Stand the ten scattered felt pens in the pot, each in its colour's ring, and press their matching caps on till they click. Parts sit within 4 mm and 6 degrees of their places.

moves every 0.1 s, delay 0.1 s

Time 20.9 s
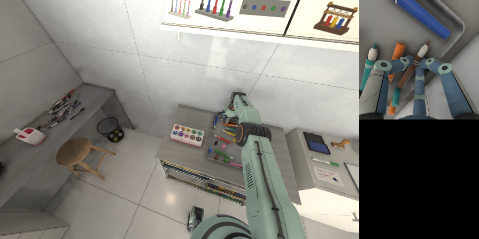C552 R593692399503599510530490595007t500481647i506505646m495505646e572607311

hold
R495486496499498505500
R487470492497495512500
R475461484495492519500
R463465475494489525500
R456467471494487529500
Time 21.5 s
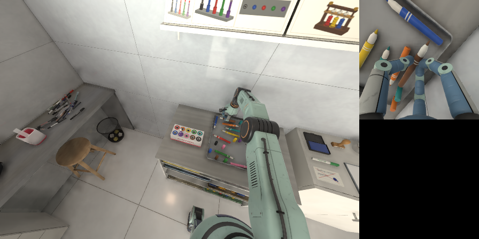C552 R585680393482598504522500598006t500481647i506504646m495505646e575592310

R455471470495487530500
R455473470496488531500
R454474469497489532500
R453477469499490533500
R454479470500491533500
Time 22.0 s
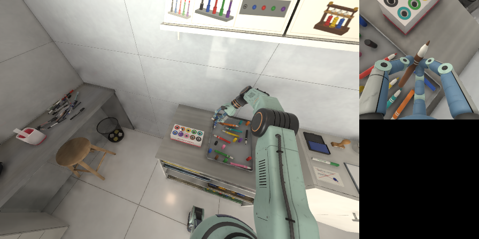C552 R559665377435575489496511599006t500481647i506504646m495505646e578582308

R455481470500493533500
R454482470500494533500
R455484471500496533500
R455487471499498532500
R462492475498500527500
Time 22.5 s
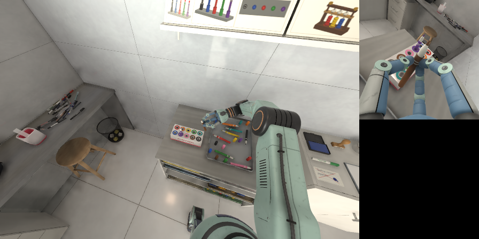C552 R534654361405526481481503598006t500481647i506504646m495505646e575583309

R471496481498501520500
R483498489499501512500
R494499496
hold
hold
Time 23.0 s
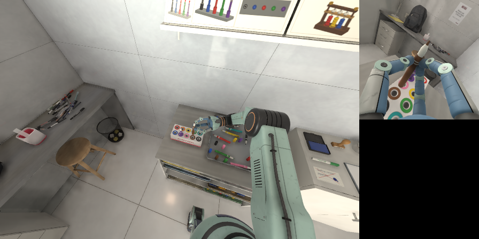C552 R523651354402502482482500598006t500481647i506504646m495505646e572585310

R500510499499499499500
R501518498
R501520499
R500518500
R500516500
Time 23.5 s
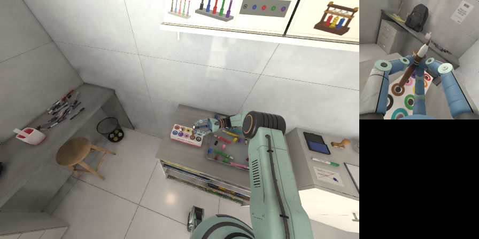C552 R523658354402502481481502598006t500481647i506504646m495505646e573592311

R500516499
R500516500
R500518500500501498500
R500516500502501489500
R500512500504500480500
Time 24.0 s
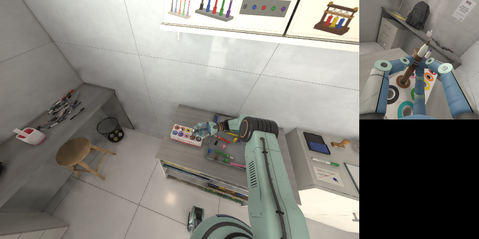C552 R523668354402505481482502598006t500481647i506504646m495505646e573597311

R500507500504499479500
R500505500503500483500
R499503500502500486500
R499502499502500488500
R498502499502500492500
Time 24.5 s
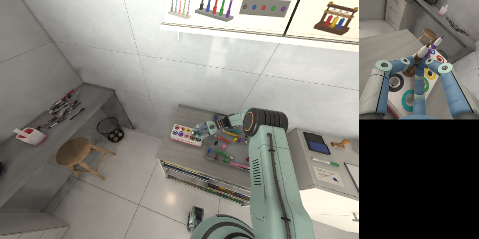C552 R523672354409537483482502598005t500482646i506504646m495504646e570582310

R498501499
hold
Rm519487485
R500500500500500500500
hold
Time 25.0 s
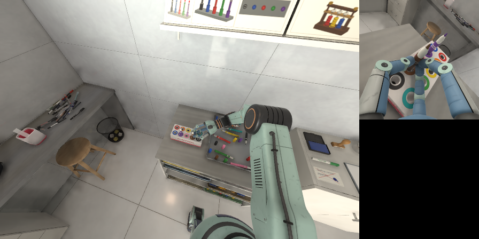C552 R524672354411542483482501598005t500482646i506504646m495504646e570580310

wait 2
Rt500514493i483490488m517489487
Rt500506498i493496496m507495496
Rt500499500i501500500m499500500
Rt500497500i503501500m497501500
Rt500495500i505502500m495503500
Rt500487500i517509500m484509500
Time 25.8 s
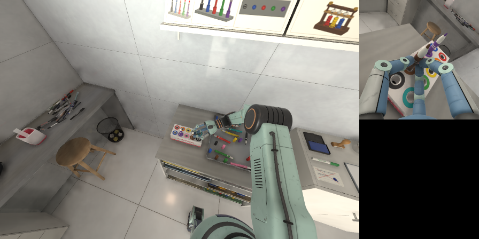C552 R524672354411542484482501598009t500480646i507505646m493505647e570580310

Rt500486500i520510500
Rt500494500i514508500m488506500
Rt500503500i505503501
Rt500506500i499500501m498501500
R500499500
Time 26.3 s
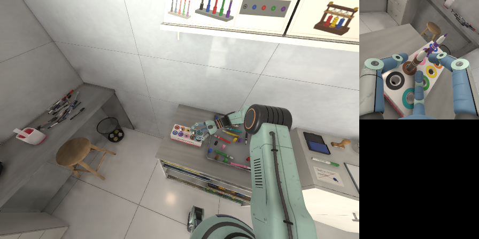C552 R524672354411541484482501598040t500471646i525514646m477513646e570580310

R500487500496501498500
R501472501492502495500
R508469503487506491500
R516474506480511487500
R521482508477515485500
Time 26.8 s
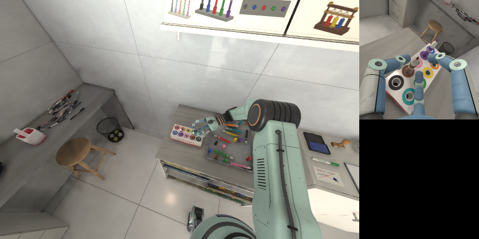C552 R526662355414548483490517598037t500473646i523513647m477513647e569568306

R524487509477516485500
R524491509478517486500
R525494510479518485500
R526495510479520485500
R526497509479521486500
